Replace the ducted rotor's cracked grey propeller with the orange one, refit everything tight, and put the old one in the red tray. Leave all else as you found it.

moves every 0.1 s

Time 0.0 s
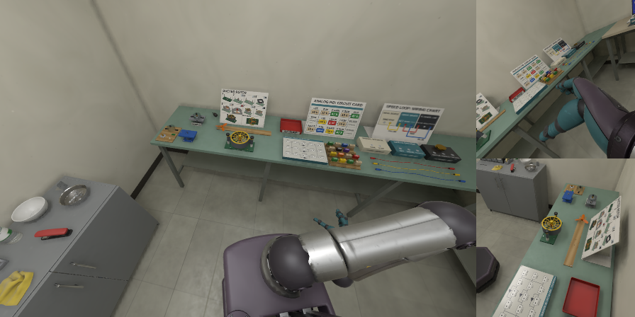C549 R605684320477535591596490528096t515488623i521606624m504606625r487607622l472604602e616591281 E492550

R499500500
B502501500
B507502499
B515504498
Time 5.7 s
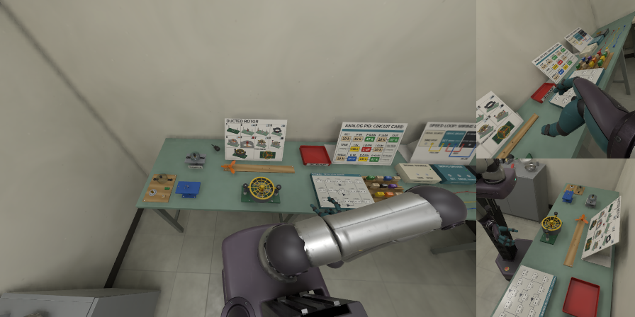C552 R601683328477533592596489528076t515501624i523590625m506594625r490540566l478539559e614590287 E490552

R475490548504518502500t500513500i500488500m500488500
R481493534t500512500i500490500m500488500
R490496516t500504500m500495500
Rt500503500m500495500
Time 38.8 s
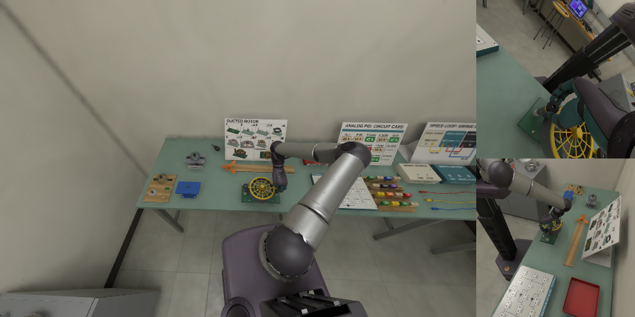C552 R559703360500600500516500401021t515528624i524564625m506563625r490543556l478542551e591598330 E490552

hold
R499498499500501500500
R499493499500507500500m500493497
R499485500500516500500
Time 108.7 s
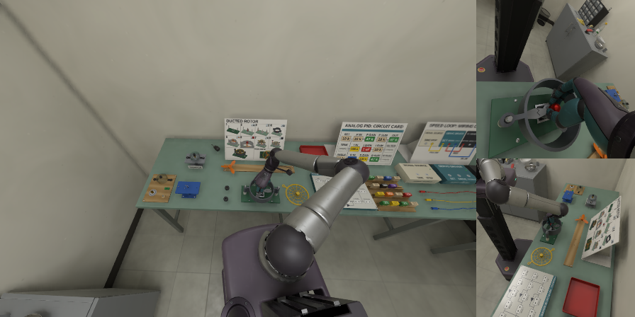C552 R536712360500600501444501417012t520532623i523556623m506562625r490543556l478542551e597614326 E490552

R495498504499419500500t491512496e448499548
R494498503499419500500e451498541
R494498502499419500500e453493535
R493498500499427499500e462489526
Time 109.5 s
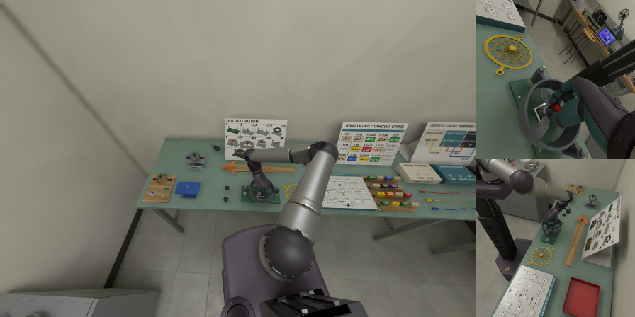C552 R536712361501600500557500418013t517532624i523556623m506563626r490543556l478542551e577610342 E490552

hold
hold
Rt495507498i500498500m500494498
R493498496500503501500t499501500i500499500m500499500
R493498496500512501500t500498500i500502500m500502500
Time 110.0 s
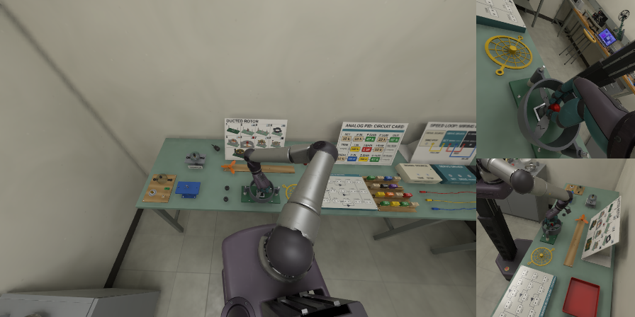C552 R536711361501600500557500418015t519531624i523557624m507564626r490543556l478542551e577610342 E490552

R494499496500526501500t499496500i500504500m500504500
R495500497500545501500t497493500i500508500m500507499r500499501l500499501e522512486
R497500498500562501500t496491500i500511500m500508499r500499502e532515479
R498499499500574501500i499512500m499505500r500498506l501498505
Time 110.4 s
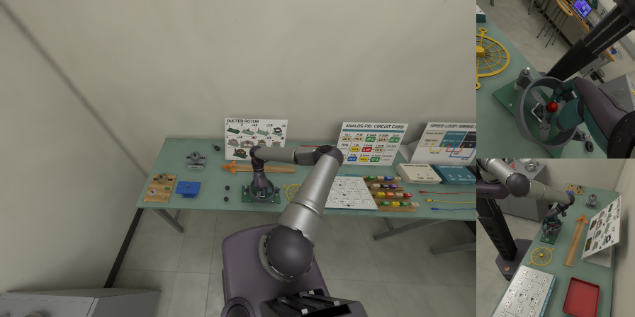C552 R535711361501600501523501403031t517523624i524567624m507571625r490542557l478541551e582613340 E490552

R500499499500579501500t498497500i500506501r500499504l501499504e548513460
R500498499500582501500t499500500r500499507
R500498499500582501500m500499500l500500502
R500499499500583501500t500501500r500499503e549500443
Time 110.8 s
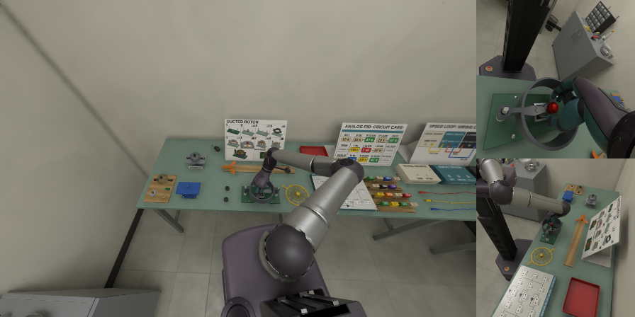C552 R535713361501600501435502424037t515521624i524573625m506573626r490540565l478539556e596617327 E490552

R499499500500583501500r500500502l500500502
R499498500500583502500r500500501l501500502
R499497500500582502500e528472452
R500497500500577502500l501500501
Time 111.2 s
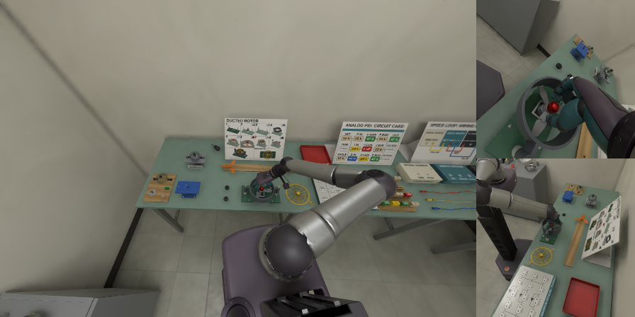C552 R535711361502600500401502490037t515521624i524573625m506572626r490540566l479539558e608610311 E490552

R499498499500572502500l500500501
R497498498501567502500
R497498498501565502500e435417557
R499496500502565502500
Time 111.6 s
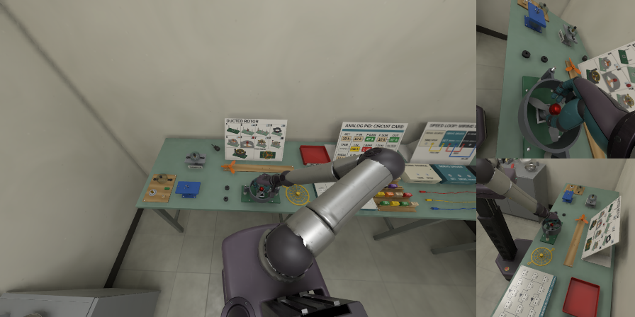C552 R533712360499600498425501566037t515521624i524573625m506572626r490540566l478539559e601590316 E490552

R503496503502568500500
R507497503502573498500
R508498501501577497500e429492549
R508499499500580497500e438505542
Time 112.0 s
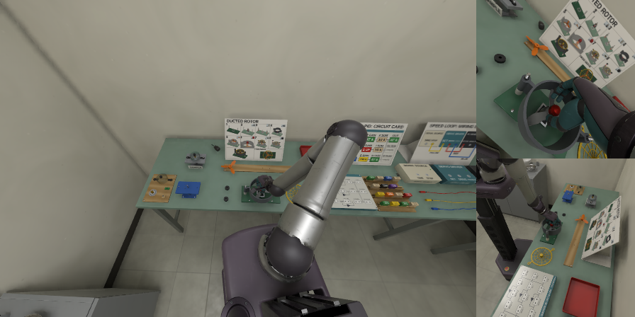C552 R534711362497600500491500600037t515521624i524573625m506572626r490540566l478539559e578579334 E490552

R507500497499581497500e447513535
R505500495499581497500e456518530
R502500494498582498500e466522524
R501500494498582498500e476524519
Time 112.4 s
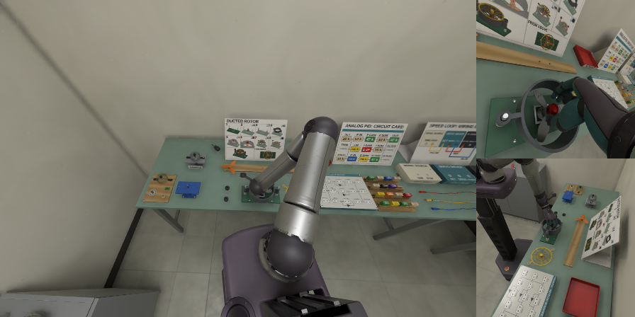C552 R536711362499600501570500572037t515521624i524573625m506572626r490540566l478539559e565584343 E490552

R499500494498582499500e485527515
R498500495498582499500e496529511
R497499496499582500500e504529507
R497499496499582500500e512530503
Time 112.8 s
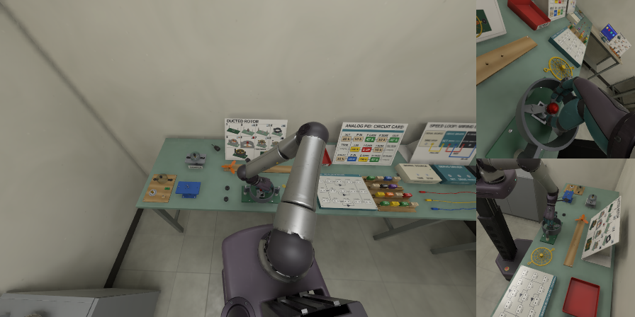C552 R536712361500600501600500493037t515521624i524573625m506572626r490540566l478539559e562592347 E490552

R497499497499582501500
R497499498499582501500
R498499499499583501500
R499499499499583501500
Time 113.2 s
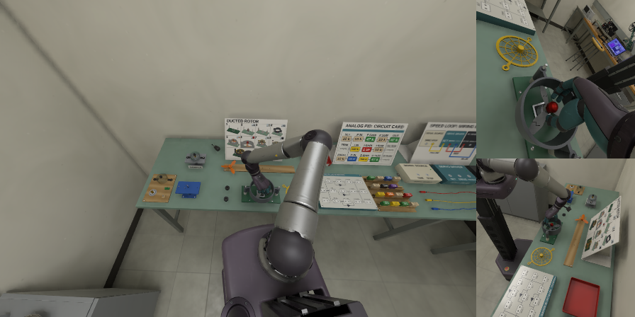C552 R536711361500600501559500419037t515521624i524573625m506572626r490540566l478539559e569599346 E490552

R499500499499583501500
R499499500500582501500
R499499500500582501500
R500499500500582501500
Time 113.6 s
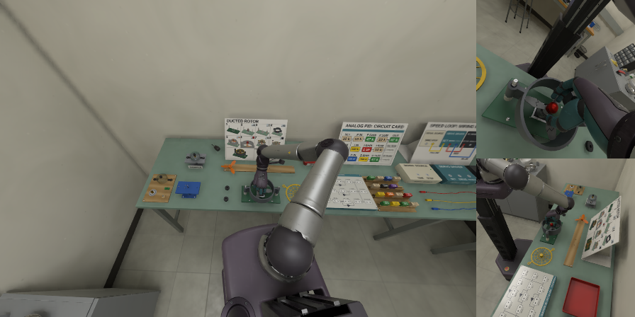C552 R535711361501600501477501403037t515521624i524573625m506572626r490540566l478539559e581604339 E490552

R500499500500583501500
R500499500500583501500e555503448
R500499500500583501500e555502440
R500498500500583501500e551502437
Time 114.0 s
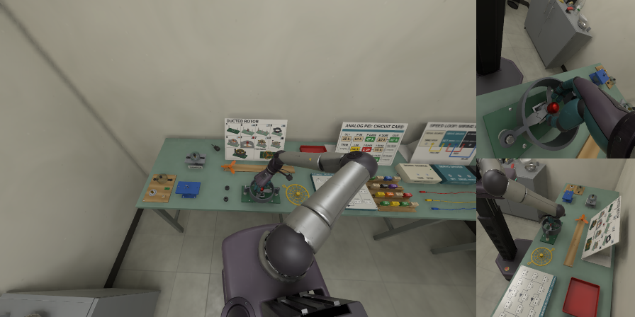C552 R535712361502600500411502455037t515521624i524573625m506572626r490540566l478539559e597604325 E490552

R499498500501583502500
R498497501501582502500
R499497501501565502500
R500497500501542502500
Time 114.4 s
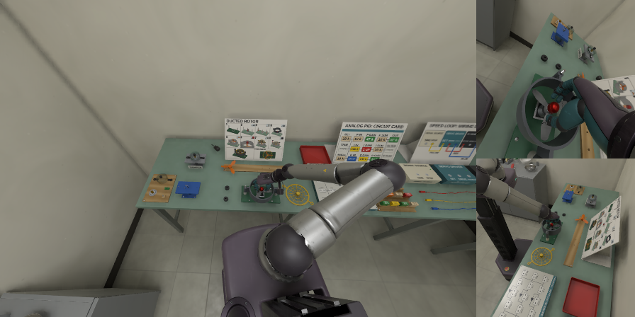C552 R535712361501600499405501532037t515521624i524573625m506572626r490540566l478539559e606598312 E490552

hold
hold
hold
hold
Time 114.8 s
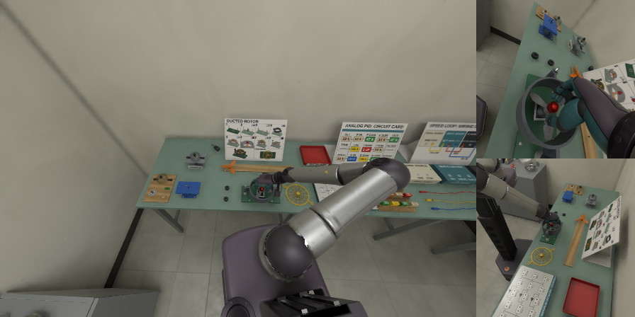C552 R535712361500600500410500543037t515521624i524573625m506572626r490540566l478539559e605595311 E490552

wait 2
R499498499e500501498
Re500502496
Re499503494
R500499499e499504493
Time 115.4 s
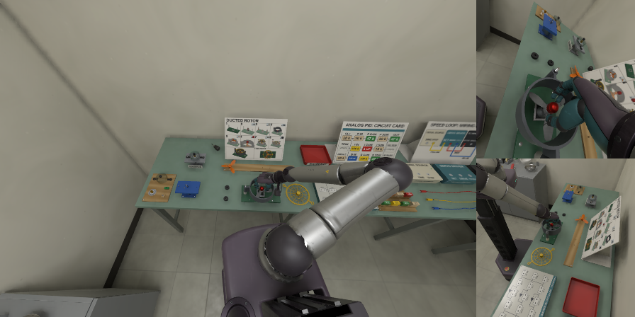C552 R535709361500600500410500543037t515521624i524573625m506572626r490540566l478539559e606593310 E490552

Re499505492
Re499505492
R499500499e498505493
Re499504495
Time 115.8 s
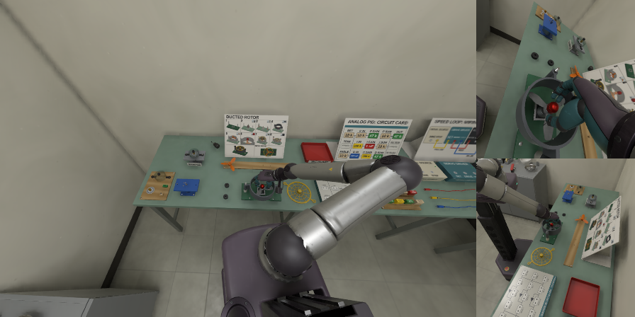C552 R535702361500600500410500543037t515521624i524573625m506572626r490540566l478539559e605588308 E490552

hold
hold
hold
R500501499t500503500i500496500m500496500
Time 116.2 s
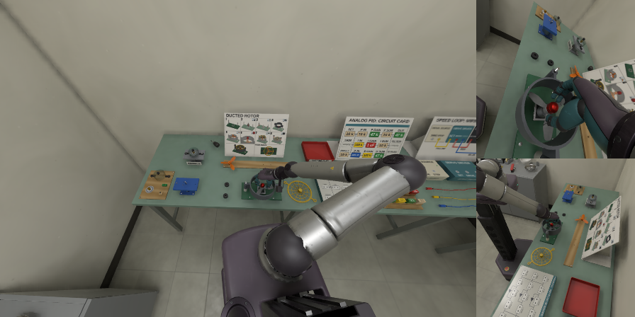C552 R535700361500600500410500543036t515521624i524572625m506572626r490540566l478539559e605587307 E490552

Rt500505500i500495500m500494500
Ri500495500e502504498
Rt500504500i500495500m500494500
Rt500504500i500495500m500494500
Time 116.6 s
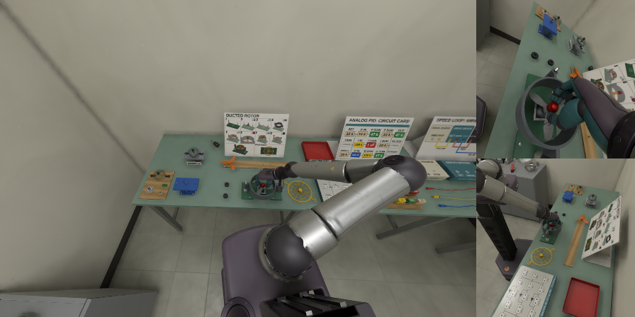C552 R535700361500600500410500543024t515527624i524566625m506565626r490540566l478539559e605587307 E490552

Rt500504500i500495500m500494500
Rt500504500i500495500m500499500
R500500499500498500500t500501500i500499500m500498499
R500500499500488500500t500508498i499497499m500495498r500500499l501500499
R500500499500475500500t501514496i499494498m500492497r500500497l501500497
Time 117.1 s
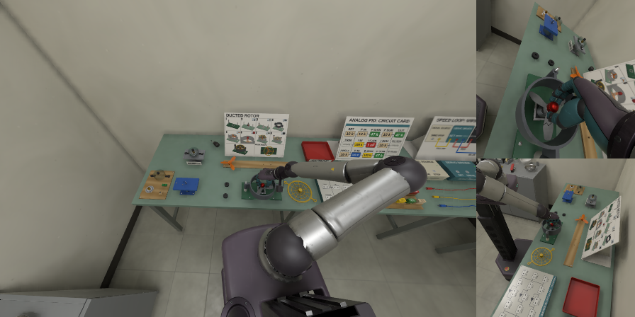C552 R535700361500600500408500540020t515528625i524563626m506563626r490540566l479539559e606588307 E490552

R500500499500456500500t501515495i499493497m500492496
R500500499500439500500t501516495i499491497m500491496r500500497l501500497
R500499499500428500500r500500497
R500499499500423500500l500500498
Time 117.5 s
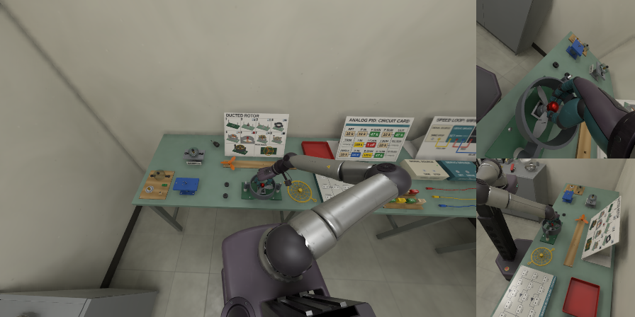C552 R535700361500600501401500486018t516529624i524562625m506561625r490540562l479539555e607600311 E490552

R500499499500421500500t501517495m499491497r500500497l500500498
R500499499499420500500l500500498
R500499499499420499500r500501497l500501498
R499499499499420499500t500517495l500501498
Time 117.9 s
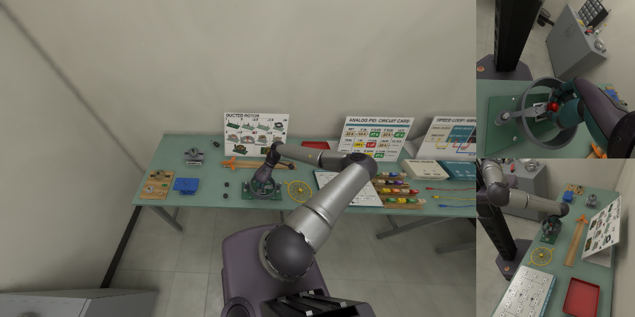C552 R535700361499600501436500423017t516529624i524562625m506561625r490540559l479540553e596605327 E490552

R499499499499420499500
R499499499500419499500r500501498l500501499
R500499499500419499500
R500499499500419499500
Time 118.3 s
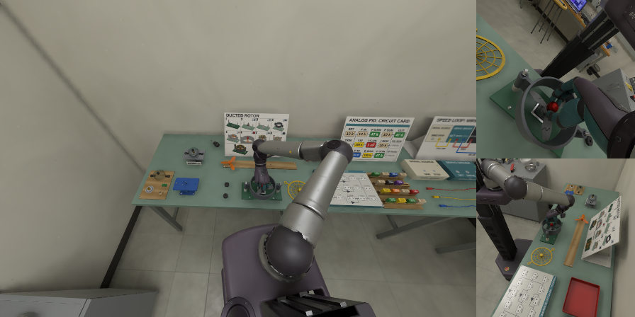C552 R535700361499600501526501404017t517529624i524562625m505560625r490541556l478541551e582603338 E490552

R500499499500419498500t499518495r499502499
R499499499500420498500
R499499499500420499500
R499499499500420499500e487472500
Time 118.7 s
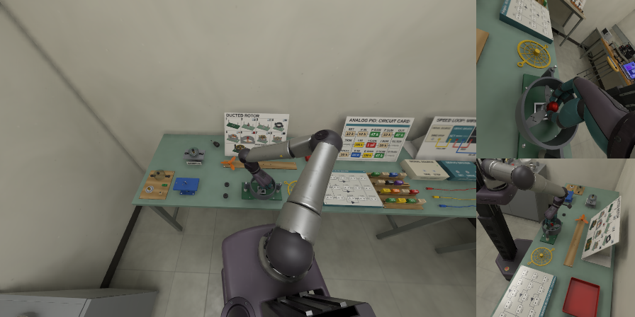C552 R536700361500600500590500456017t517530624i524562625m505561625r490543556l478541551e573595343 E490552

R499499499500420499500
R499499499500421499500t498517494i498491497
R499499499500422500500e509469484
R500499499500424500500
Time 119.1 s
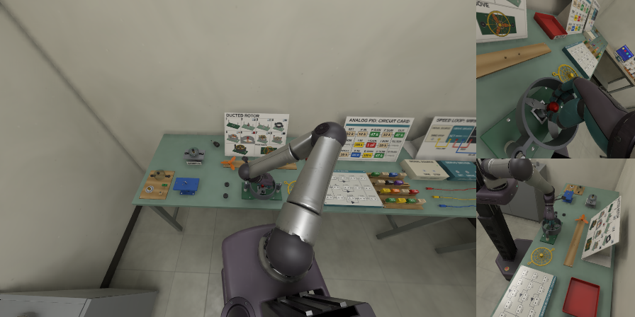C552 R536700362500600500592500539017t515529624i524562625m505561626r490543556l478541551e572586341 E490552

R499499498500426500500
R499498498501428500500e525472470
R499498498501431500500
R500498498501434500500e532479463
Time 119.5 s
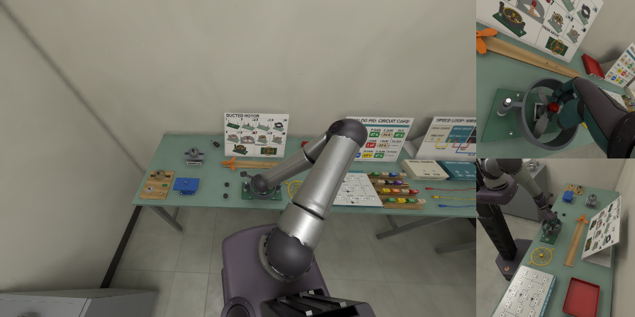C552 R535700362500600500538500592017t514529624i523561625m505561625r490543556l478541551e579577333 E490552

R500499498500437500500
R500499498500439500500
R500499498500440500500e535497462
R500499498500441500500
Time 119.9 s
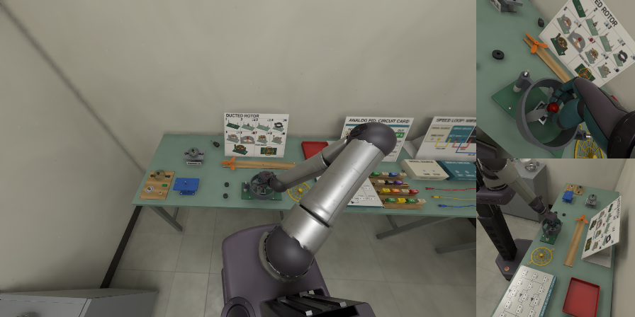C552 R535700362500600500473500596017t514528624i523561625m505560625r490543556l478541551e587573322 E490552

R501499498500442500500
R501499498500442500500
R502499498500441500500
R502499499500439500500
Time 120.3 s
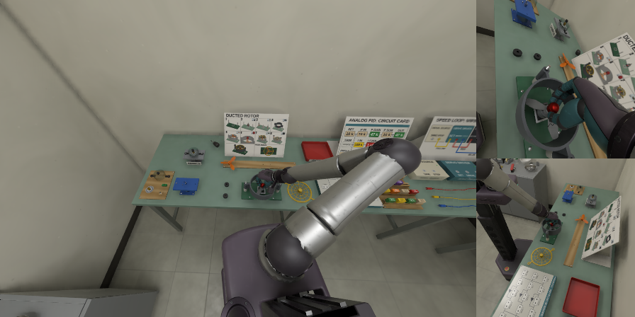C552 R534700361501600500422501562017t514528624i523560625m505560625r490543556l478541551e598579312 E490552

R502499499500437501500e524547494
R501499499500434501500
R501499500500431501500t502519495i499493498m501492497
R500499500500429501500
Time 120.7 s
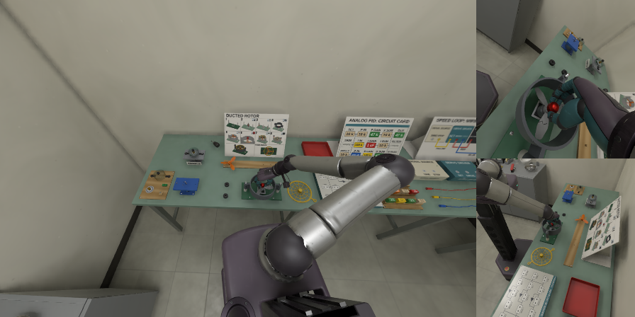C552 R535701361501600501400501497017t514529624i524561625m506561626r490543556l478541551e604592312 E490552

R500499500499426500500
R500499499499424500500
R499498499499422499500e457512551
R499498499499422499500
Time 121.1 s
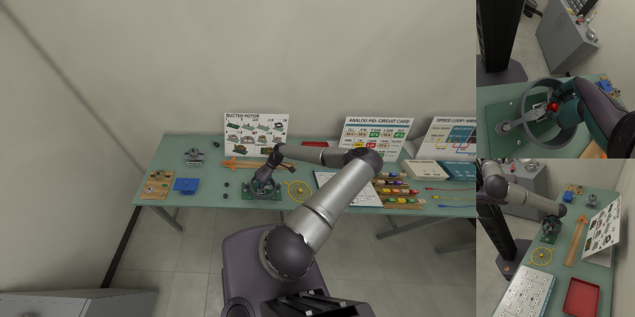C552 R535700361500600501425501434017t515530624i524562625m506561626r490543556l478541551e595599326 E490552

R499497499499421499500
R499497499499421499500e452497538
R499497500499420499500
R499497499499424499500
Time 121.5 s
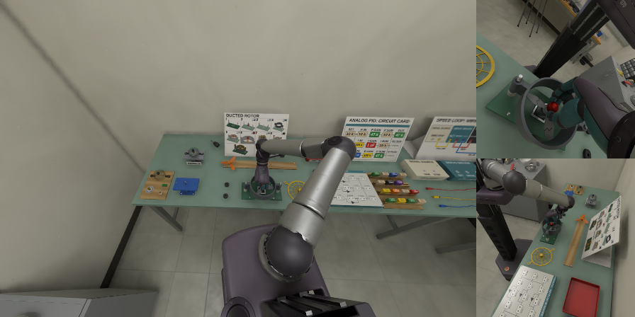C552 R535700361499600501510501401017t515529624i524562625m507561626r490543556l478541551e582598338 E490552

R499497500499443499500e471490516
hold
hold
Rt501512496i498494498m500493497
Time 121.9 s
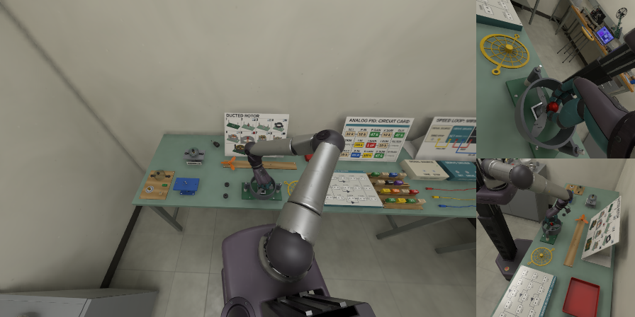C552 R536699361500600500556500417017t515529624i524562625m507561626r490543556l478541551e575596342 E490552

hold
hold
R500492498500504500500m499494497
R500484499500511500500
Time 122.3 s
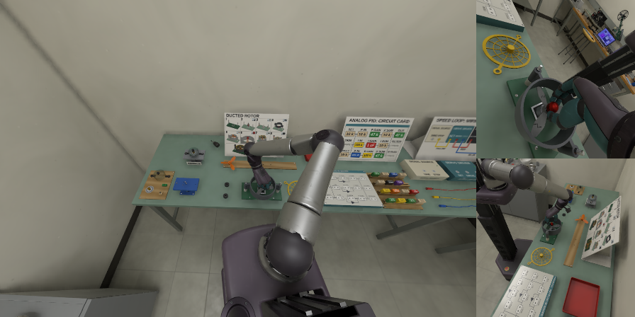C552 R535699361500600500556500417018t515529624i523562625m507561626r490543556l478541551e575595342 E490552

R500476499501523500500
R498471499501535500500
R491469499500551500500e522491483
R480469500500564500500t501515496i499493498m500493497e525492480
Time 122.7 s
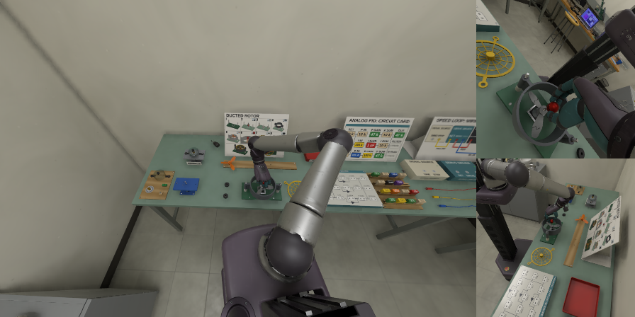C552 R535691361500600501528501404018t515529624i523562625m506561625r490543556l478541551e579591338 E490552

R460475501500573501500t501516496i499492498e522496483
R441483502500577501500t501518495i499491497m500492497e516496487
R426490502500579501500e511496490
R418495502499580501500e504489493
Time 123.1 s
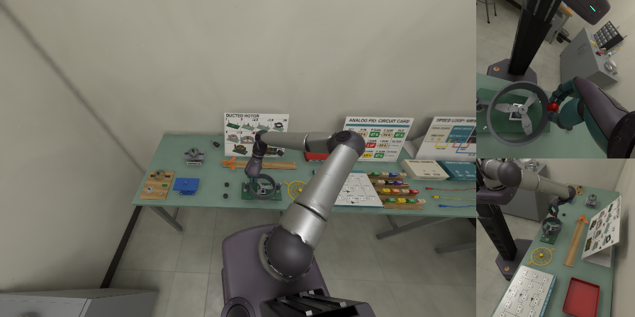C552 R520685362501600501452502413017t515530624i524562625m506561626r490543556l478541551e584590334 E490552

R415497502499580501500m500491496
R415498502500580502500
R418498501500577502500
R423499500501573502500
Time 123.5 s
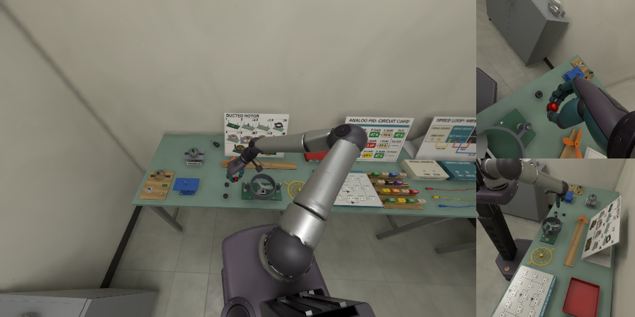C552 R494685363502600500402502478017t515529624i524562625m506561626r490543556l478541551e578581334 E490552

R431505500501567502500
R440515500502562502500e382448510
R449524501502558502500e374466507
R461538503503555501500
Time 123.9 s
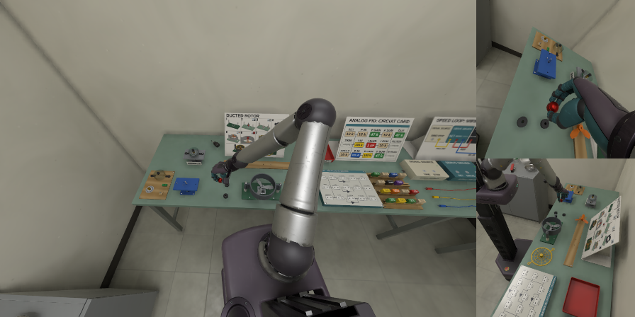C552 R473689363500600497411501545017t515529624i524562625m506561626r490543556l478541551e547564338 E490552

R472553503503552499500
R483562502503544499500
R492563501503533498500
R498554500502521498500
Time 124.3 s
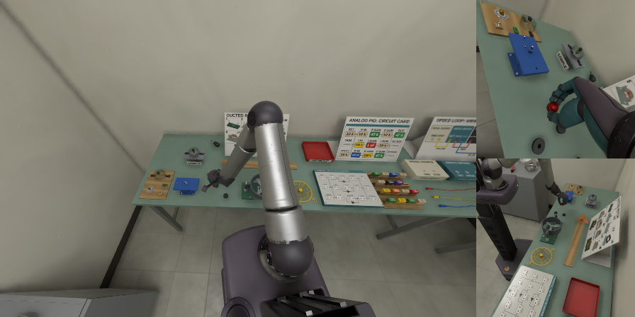C552 R466703364499600498439501580017t515529624i524562625m506561626r490543556l478541551e518572343 E490552

R501542499
R501529498
R501519498t501514496i498493498m500493498
R501511498501500500500t501512497m500494498
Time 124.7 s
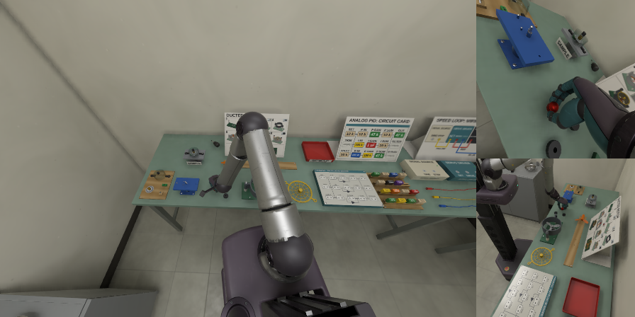C552 R466717364500600499451501587017t515529624i524562625m506561626r490543556l478541551e511582347 E490552

R501505499
Ri499493498
hold
hold
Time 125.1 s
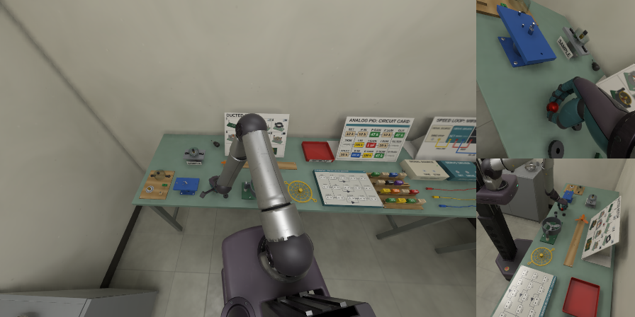C552 R466718364500600500451500587018t515529624i524562625m506561626r490543556l478541551e511583347 E490552

hold
Rt500512497i499494498
Rt500505499i499497499m500498499
R501499499t500499500i500501500m500501500
R501498499t500497500i500503500m500503500
R501495499t500496500i500504500m500505500
R501489499t500488500i500513500m500515500r500499502l500499502
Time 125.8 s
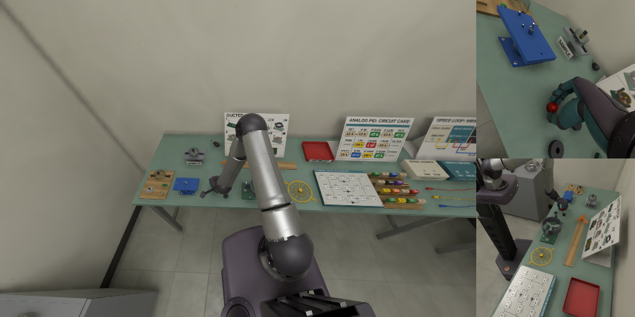C552 R466718364500600500451500587024t515526625i524565625m506564626r490543556l478541551e511583347 E490552

R501476499500503500500i500513500m500515500r500498506l501498505
R501462500500506500500m500510500r500499504l500499504
R504444500499512499500m500503499r501497504e493444468
R509432499498519498500r501498504l500500502e490431454
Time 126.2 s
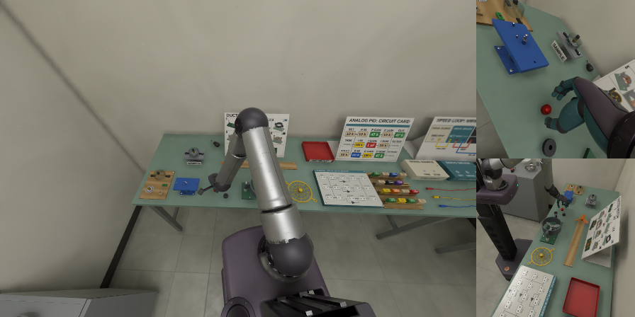C552 R466708364500600500455500589048t515515625i524578625m506579626r490541561l478540555e510573342 E490552

R522428498498528497500
R537432498498536497500r500500502
R555450497497546496500r499501502l501499503
R569469497497553494500
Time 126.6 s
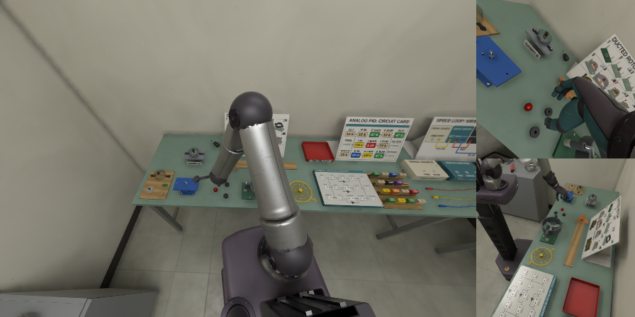C552 R475688364503600497488503599049t515515625i524578625m506579625r490539565l478539558e508553326 E490552

R578485497497559493500r500501501
R583494497498561491500
R585498496499562490500
R586500495499561489500
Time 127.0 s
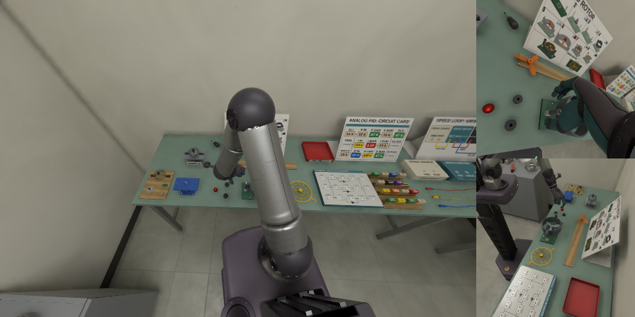C552 R499684364507599492548504587049t515515625i524578625m506579625r490540566l479539560e507549321 E490552

R586501495499557489500
R585503495499551489500
R577511496500542491500
R565520496500534492500
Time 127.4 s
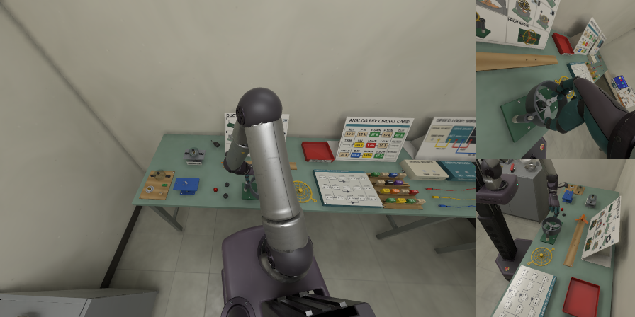C552 R524685362511598486588497548049t515515625i524578625m506579625r490540566l479539560e513552327 E490552

R544527497500524494500
R526528498500517495500
R512523498
R506516499
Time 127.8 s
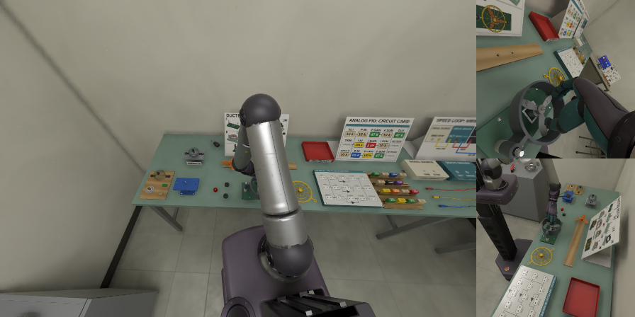C552 R535693361513598483596492527049t515515625i524578625m506579625r490540566l479539560e514561335 E490552

hold
R501504499
hold
hold
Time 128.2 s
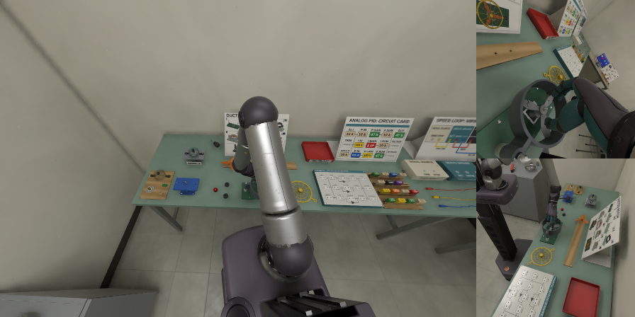C552 R536696361513598483596491526049t515515625i524578625m506579625r490540566l479539560e513563336 E490552

hold
R501508499501501500500t500505500i500495500m500495500
R502517499501503500500
R502523499t500505500i500495500m500495500
